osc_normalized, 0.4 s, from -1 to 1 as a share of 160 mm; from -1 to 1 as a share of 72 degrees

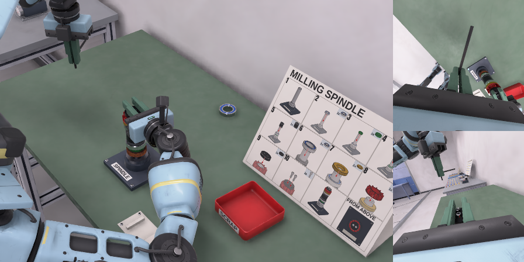R 543 29 210, 10 100 0, 100 -10 1, 16. L 495 216 272, 1 0 -100, 66 -75 1, 4. Base. Camera -7 -895 1006, 49 59 -64, 77 -64 1

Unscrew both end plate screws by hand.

[-0.079, 0.057, 0.000, 0.000, 0.000, 0.000, 0.73, 0.000, 0.000, 0.000, 0.000, 0.000, 0.000, 1.00, 0.000, 0.000, 0.000]
